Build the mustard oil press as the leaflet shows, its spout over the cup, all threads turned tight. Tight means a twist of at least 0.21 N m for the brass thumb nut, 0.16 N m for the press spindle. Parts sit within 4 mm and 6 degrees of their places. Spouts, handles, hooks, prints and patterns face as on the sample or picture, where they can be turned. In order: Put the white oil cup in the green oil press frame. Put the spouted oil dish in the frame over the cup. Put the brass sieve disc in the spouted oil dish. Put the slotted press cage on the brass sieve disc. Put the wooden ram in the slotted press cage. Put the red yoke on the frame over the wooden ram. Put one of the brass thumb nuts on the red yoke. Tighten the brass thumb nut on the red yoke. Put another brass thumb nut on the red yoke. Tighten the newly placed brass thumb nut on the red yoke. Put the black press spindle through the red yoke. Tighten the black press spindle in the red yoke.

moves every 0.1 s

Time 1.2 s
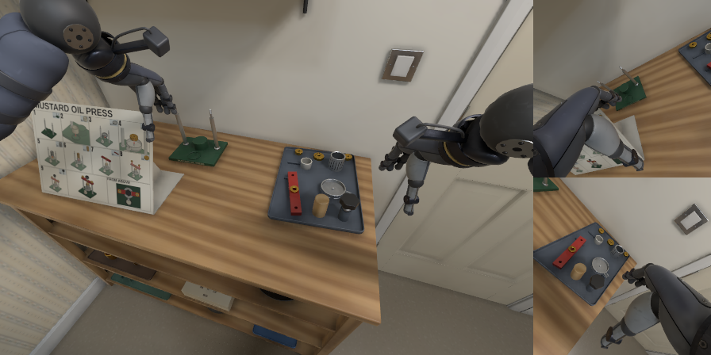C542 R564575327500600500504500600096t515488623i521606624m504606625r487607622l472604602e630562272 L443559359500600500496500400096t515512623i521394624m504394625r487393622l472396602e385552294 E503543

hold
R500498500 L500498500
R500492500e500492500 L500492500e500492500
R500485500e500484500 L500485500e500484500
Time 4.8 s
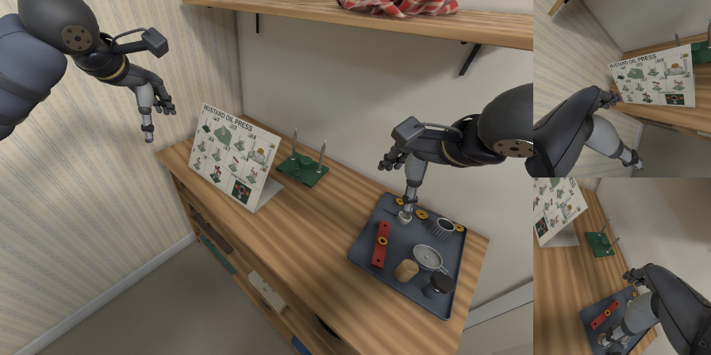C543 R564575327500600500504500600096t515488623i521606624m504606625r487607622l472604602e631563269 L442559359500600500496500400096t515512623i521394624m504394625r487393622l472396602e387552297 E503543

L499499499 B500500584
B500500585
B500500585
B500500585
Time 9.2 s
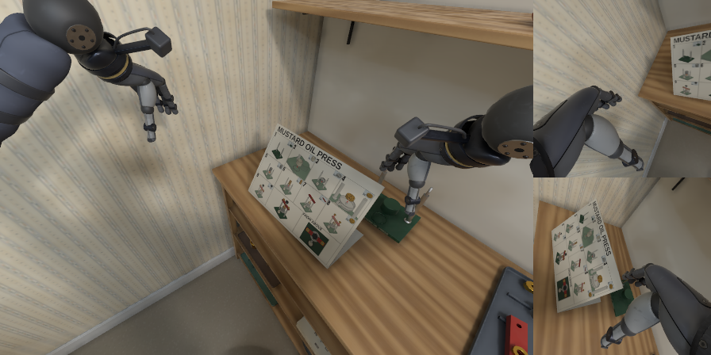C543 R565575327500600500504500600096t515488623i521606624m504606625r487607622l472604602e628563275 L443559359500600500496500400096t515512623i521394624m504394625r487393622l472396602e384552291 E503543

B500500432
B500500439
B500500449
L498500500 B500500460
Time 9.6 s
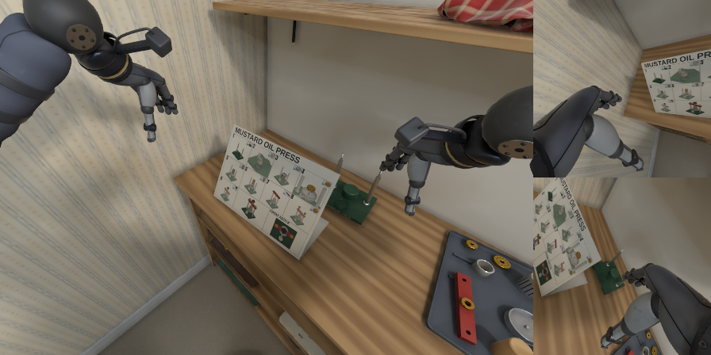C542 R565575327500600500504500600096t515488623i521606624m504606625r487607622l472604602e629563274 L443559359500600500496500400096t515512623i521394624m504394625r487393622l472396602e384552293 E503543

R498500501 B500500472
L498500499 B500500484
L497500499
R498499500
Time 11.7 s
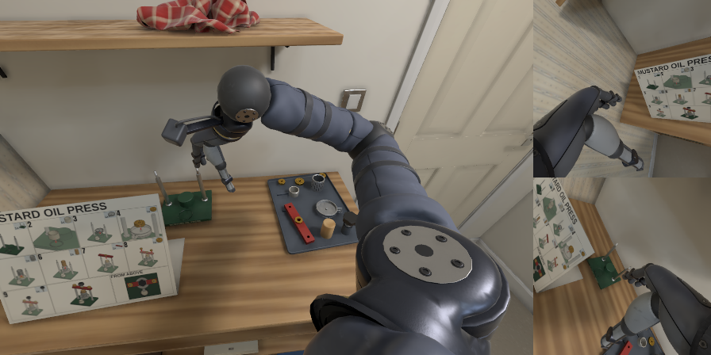C541 R470576341500600500428500569096t515488623i521606624m504606625r487607622l472604602e554563354 L366559271500600500572500431096t515512623i521394624m504394625r487393622l472396602e376553186 E454541

hold
hold
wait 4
Ri499500500m500491500r500498500
Ri497500500m500470494r500475500l501490505
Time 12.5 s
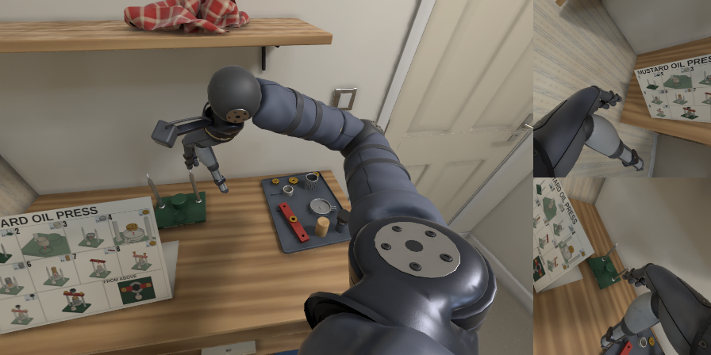C541 R468576341500600500426500568096t515488623i521606624m504604625r487606622l472604602e552563355 L365559269500600500574500432096t515512623i521394624m504394625r487393622l472396602e377553183 E453541

Ri495500500m501448474r501445484l504460505
Ri495500500m502450454r502442458l507438483
Rm502471458r502464447l506449456
Rr501489464l503477457
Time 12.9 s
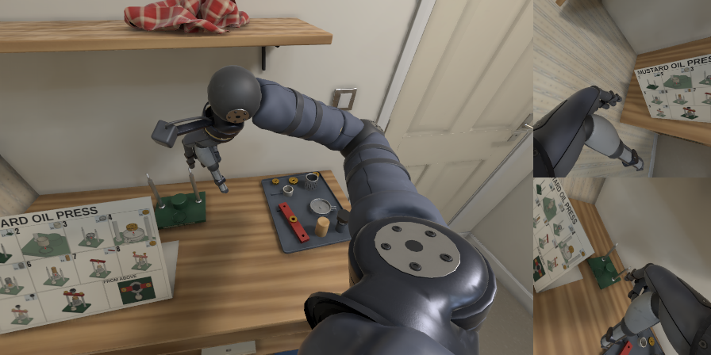C541 R468576341500600500426500568073t515488623i516605624m505547589r489544592l478548597e552563355 L365559269500600500574500432096t515512623i521394624m504394625r487393622l472396602e377553183 E453541

Rl500499477
Rm500500498r501500496l500501494
Rl501500498
Rl501500498
hold
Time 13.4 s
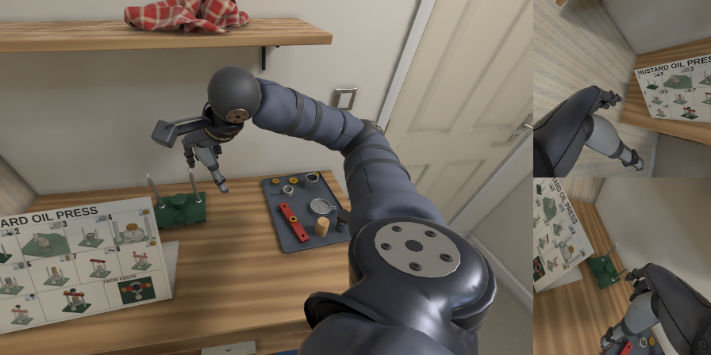C541 R468576341500600500426500568072t515488623i515605624m506544575r490541566l479539562e552563355 L365559269500600500574500432096t515512623i521394624m504394625r487393622l472396602e377553183 E453541

R501501501t500503501i500492502l500501498
R505507507t500511502i500483502
R512515515t500511501i500484501
R520524525t500512500i500489500
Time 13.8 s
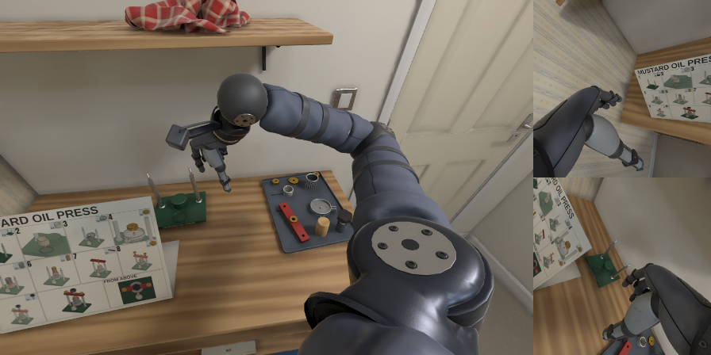C541 R471580345500600500426500567052t515499625i515588626m506544575r491541566l479539560e558564354 L365559269500600500574500432096t515512623i521394624m504394625r487393622l472396602e378553183 E453541

R525531532t500510500i500497500
R528535536t500511500i500495500
R528535536t500504500l500500499
R527535536t500516499i501481498m500500497r500500498l500500498
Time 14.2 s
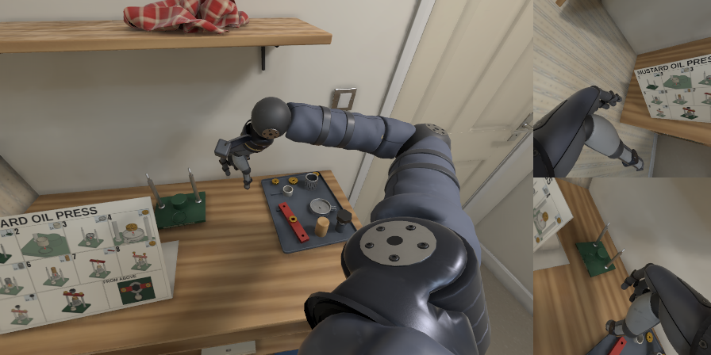C541 R482595360500600500426500567039t515509625i515582625m506544574r491540566l479539560e578561345 L365559269500600500574500432096t515512623i521394624m504394625r487393622l472396602e377553183 E453541

R526535536t500503500i500499500m500500499r499500500l500499500
R527535536
R527535536m500500502r500500501l500500501
R527535536m500500501
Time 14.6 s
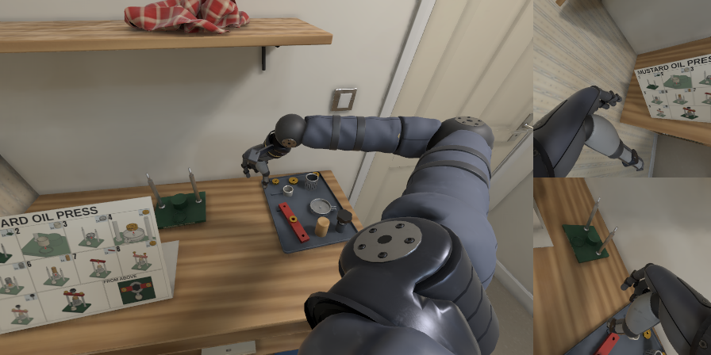C541 R492608374500600500426500567035t515512625i515582626m506544574r490540566l479539560e589554338 L365559269500600500574500432096t515512623i521394624m504394625r487393622l472396602e377553183 E453541

R527535536
R527535535
R527535535
R527535536
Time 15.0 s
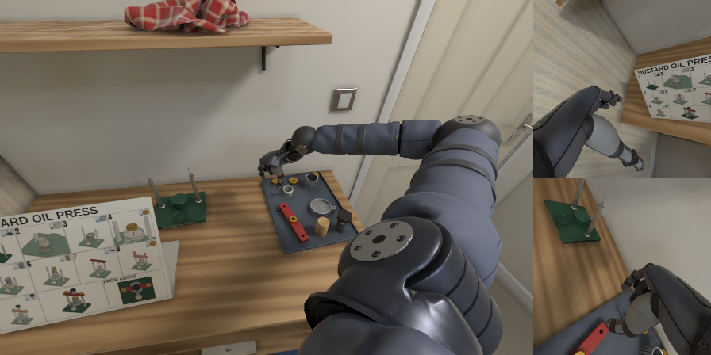C541 R504623389500600500426500567036t515512625i515582626m506544574r490540566l478539560e590553337 L365559269500600500574500432096t515512623i521394624m504394625r487393622l472396602e377553183 E453541

R527535536
R527536536
R526536535
R525535533
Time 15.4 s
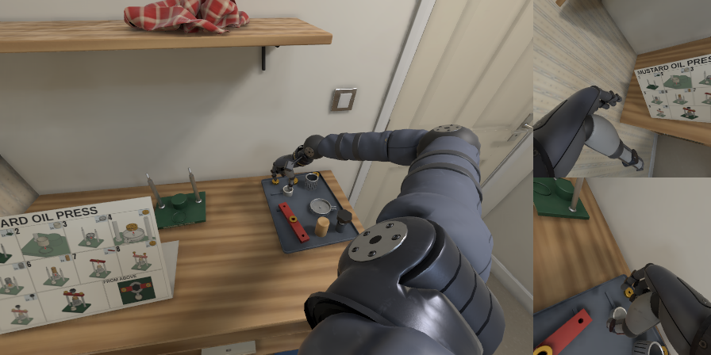C541 R516640406500600499426500568036t515512625i515582626m506544574r490540566l478539560e587558339 L365559269500600500574500432096t515512623i521394624m504394625r487393622l472396602e377553183 E453541

R523533530
R517526522
R511518514
R505510506
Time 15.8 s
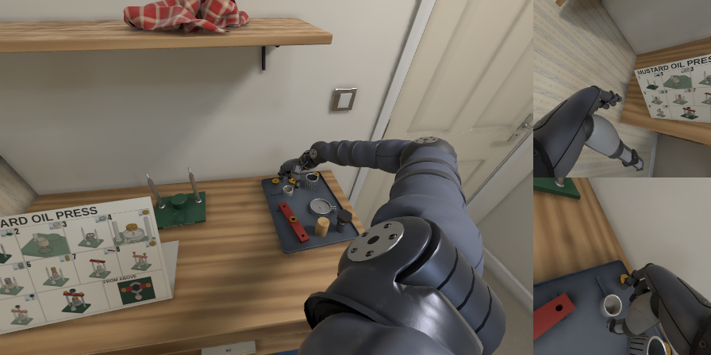C541 R522650414500600500426500568036t515512625i515582626m506544574r490540566l478539560e582566341 L365559269500600500574500432096t515512623i521394624m504394625r487393622l472396602e377553183 E453541

hold
hold
hold
R500505501
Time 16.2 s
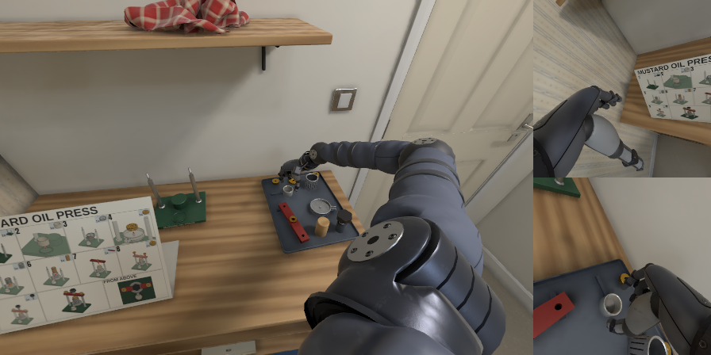C541 R523651415500600500426500567036t515512625i515582626m506544574r490540566l478539560e582567342 L365559269500600500574500432096t515512623i521394624m504394625r487393622l472396602e377553183 E453541

R500510502
R499514501
R499514501e494506503
R500513501
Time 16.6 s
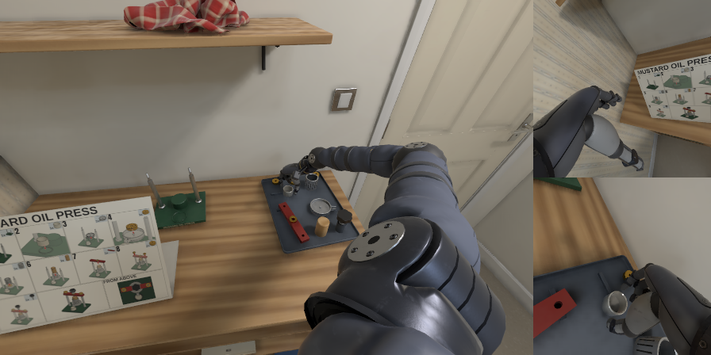C541 R523656415500600500426500567036t515512625i515582626m506544574r490540566l478539560e580570342 L365559269500600500574500432096t515512623i521394624m504394625r487393622l472396602e377553183 E453541

R499509502
R500507501
R500505500
hold
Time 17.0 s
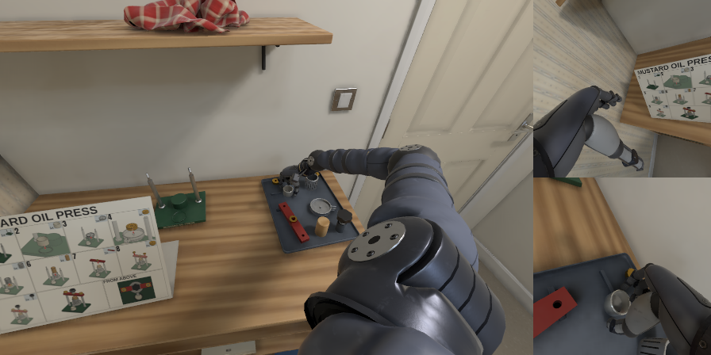C541 R522659416500600500426500568036t515512625i515582626m506544574r490540566l478539560e578572343 L365559269500600500574500432096t515512623i521394624m504394625r487393622l472396602e377553183 E453541

R500501500
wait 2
Rt500505500i500496500
Ri500495500
Rt500505500i500495500
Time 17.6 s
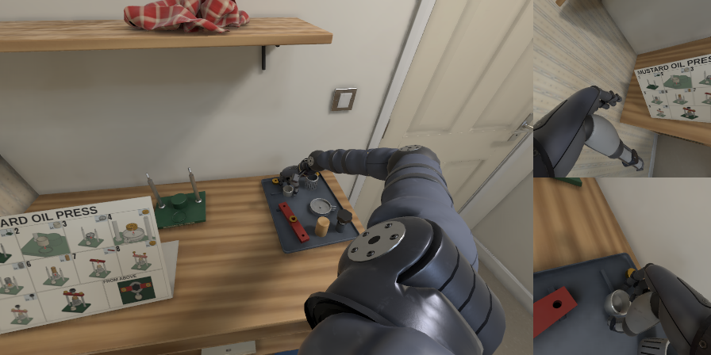C541 R522659416500600500426500568030t515516625i515578626m506544574r490540566l478539560e578572343 L365559269500600500574500432096t515512623i521394624m504394625r487393622l472396602e377553183 E453541

Rt500504500i500495500
Rt500504500i500495500
Rt500504500i500494500
Rt500505500i500494500
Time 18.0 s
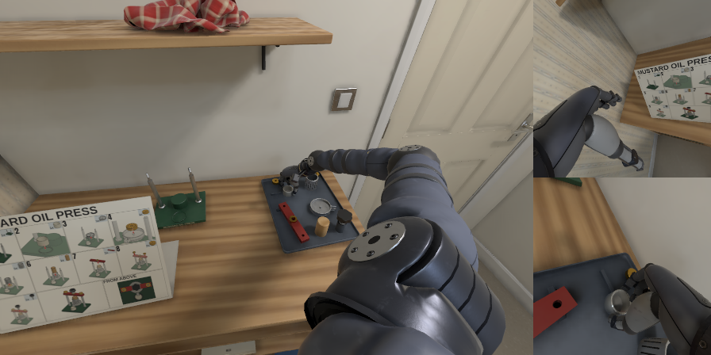C541 R522659416500600500426500568024t515519625i515573626m506543574r490540566l478539560e578572343 L365559269500600500574500432096t515512623i521394624m504394625r487393622l472396602e377553183 E453541

Rt500501500i500498500
Rt500507498i501493498m500500499r500500499l500500499
Rt501514497i502486497m500500497r500500497l501500497
R500498500t501518496i502483496
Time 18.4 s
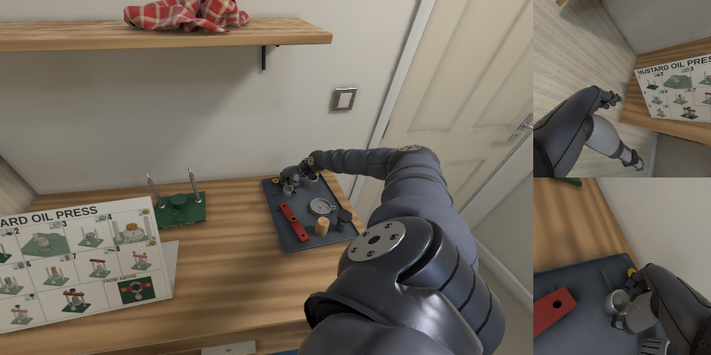C541 R523659416500600500426500568022t516520624i516572625m506544572r490540564l479539558e578572343 L365559269500600500574500432096t515512623i521394624m504394625r487393622l472396602e377553183 E453541

R499489499m500500497r500500497l501501497
R496478497t501518496i502483496m500500497r500500497l501500497
R485472491500498500500m500500497r500500497l500500498
R472472484500495500500m500500497r500500497l500500498
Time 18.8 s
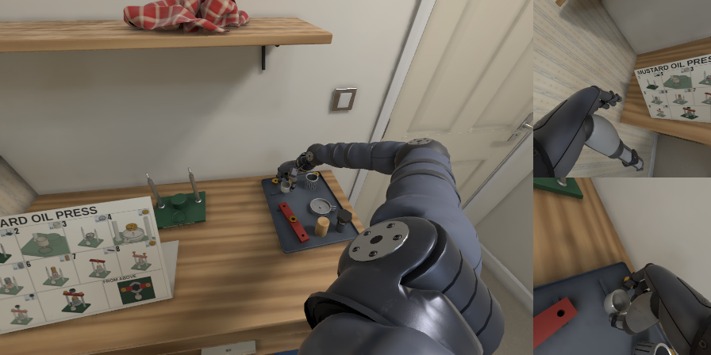C541 R518651413500600500425500566021t515521624i516571625m506544568r490540561l479539555e580568342 L365559269500600500574500432096t515512623i521394624m504394625r487393622l472396602e377553183 E453541

R461479477500494500500
R455487474500493500500m500500497r500501497l500501498
R452494473500492500500
R452497473500492501500m500500497l500501498
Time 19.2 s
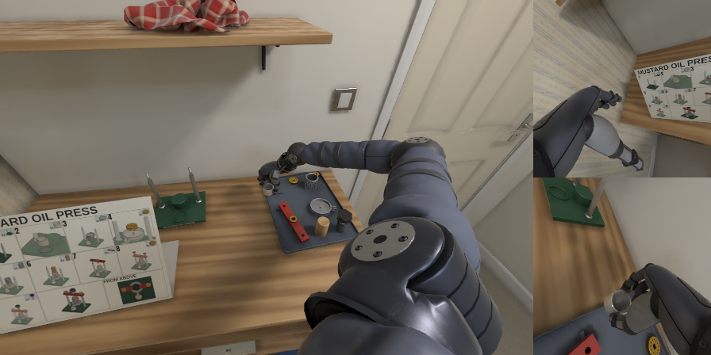C541 R502646404500600501419500559021t515521624i516571625m506544566r491541558l479540553e579568344 L365559269500600500574500432096t515512623i521394624m504394625r487393622l472396602e377553183 E453541

R452499472499493501500i501483496m500501498r499501498
R453500472499493500500
R452500472500492500500e478513508
R452501473500492500500e474513509
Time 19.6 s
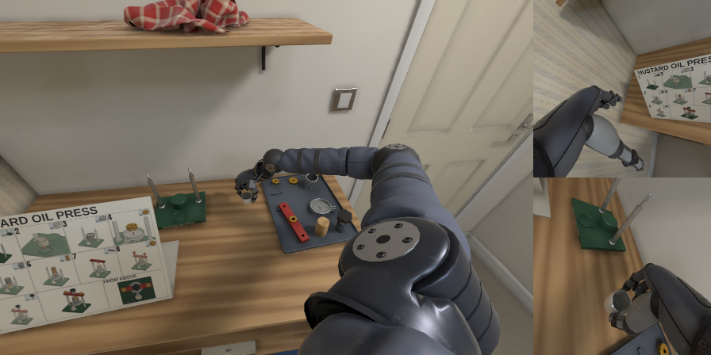C541 R479646390500600500412500548022t515521624i515571625m506545564r490542556l478541551e571574346 L365559269500600500574500432096t515512623i521394624m504394625r487393622l472396602e377553183 E453541

R452501473500493500500
R453501473500493500500
R451500475500492500500
R450500477500492500500
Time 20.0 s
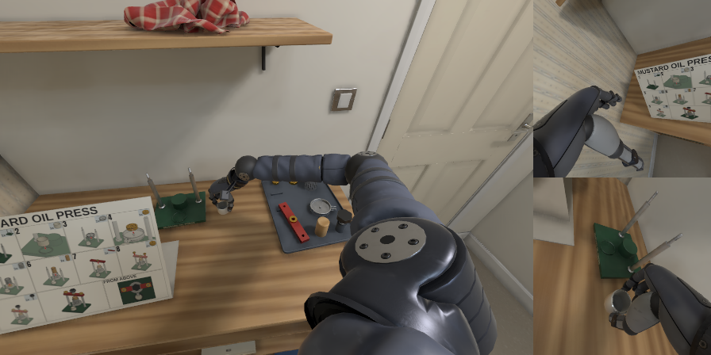C541 R459646379500600500408500538022t515521624i515571625m506545564r490542556l478541551e558580349 L365559269500600500574500432096t515512623i521394624m504394625r487393622l472396602e377553183 E453541

R449501481500493501500
R448501485500493501500
R447501494500492500500
R447501502500493500500m500501499r500501499l500501499
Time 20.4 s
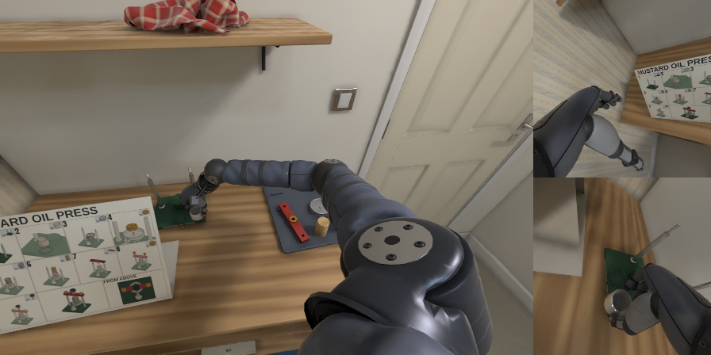C541 R439647375500600500404500529022t515521624i515571625m506545564r490542556l478541551e539587350 L365559269500600500574500432096t515512623i521394624m504394625r487393622l472396602e377553183 E453541

R451502510500494500500
R457504514501495500500
R469506513501497501500
R481507508
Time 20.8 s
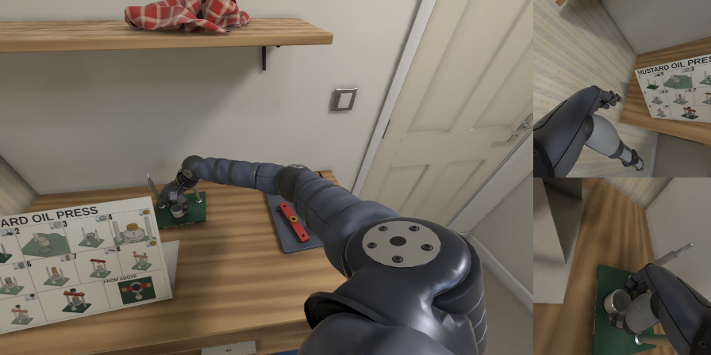C541 R420649379500600500402500522022t515521624i515571625m506546563r490543556l478542551e519588348 L365559269500600500574500432096t515512623i521394624m504394625r487393622l472396602e378553183 E453541

R493505504
hold
hold
hold
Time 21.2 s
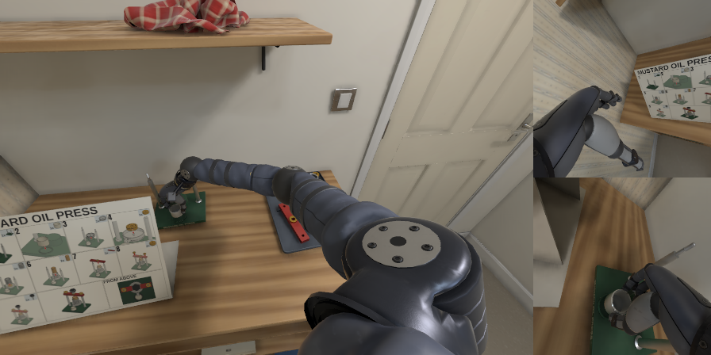C541 R419650380500600500402500522022t515521624i515571625m506546563r490543556l478542551e515589347 L365559269500600500574500432096t515512623i521394624m504394625r487393622l472396602e377553183 E453541

R500506502
R499512503
R500514502
R500511501e495501499
